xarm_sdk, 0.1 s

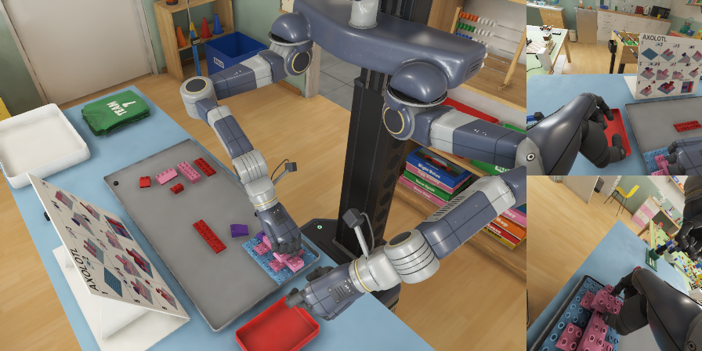R 416 151 835, -1 0 -100, 4 100 0, 15, tips 17 25 124, 19 66 126, 7 45 63, -10 43 56, -22 42 51. L 513 304 950, -4 -68 -73, -99 -5 10, 15, tips 17 -26 107, 17 -67 108, 6 -44 74, -10 -40 66, -22 -39 59. Base. Camera 831 625 1649, -45 -60 -67, -78 63 -4
right.set_servo_cartesian([415.8, 151.3, 834.8, -180.0, -0.3, 177.8])
right.set_gripper_position(133)
right.move_thumb(16.6, 25.1, 124.1)
right.move_index(18.6, 65.5, 125.6)
right.move_middle(6.6, 44.8, 63.1)
right.move_ring(-10.3, 42.6, 56.1)
right.move_little(-22.0, 42.0, 50.9)
left.set_servo_cartesian([513.0, 304.2, 950.0, 172.5, -42.6, -82.1])
left.set_gripper_position(129)
left.move_thumb(17.0, -26.0, 106.8)
left.move_index(17.4, -67.5, 107.9)
left.move_middle(6.5, -43.5, 74.3)
left.move_ring(-9.8, -40.0, 65.9)
left.move_little(-21.5, -39.5, 59.3)
base.move(0.0, 0.0, 0.0)

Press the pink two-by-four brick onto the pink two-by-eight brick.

right.set_servo_cartesian([414.6, 151.3, 833.6, -180.0, -0.4, 178.0])
right.set_gripper_position(148)
right.move_thumb(14.6, 23.1, 124.1)
right.move_index(16.6, 67.5, 125.6)
right.move_middle(6.5, 44.8, 63.1)
right.move_ring(-10.7, 42.1, 56.0)
right.move_little(-21.5, 41.5, 51.0)
left.set_servo_cartesian([512.9, 304.1, 949.6, 172.5, -42.5, -82.2])
left.set_gripper_position(133)
left.move_thumb(17.2, -25.5, 106.8)
left.move_index(17.4, -67.6, 108.0)
left.move_middle(6.5, -43.9, 73.7)
left.move_ring(-9.9, -40.1, 65.4)
left.move_little(-21.3, -39.5, 59.0)
base.move(0.1, -0.1, 0.0)
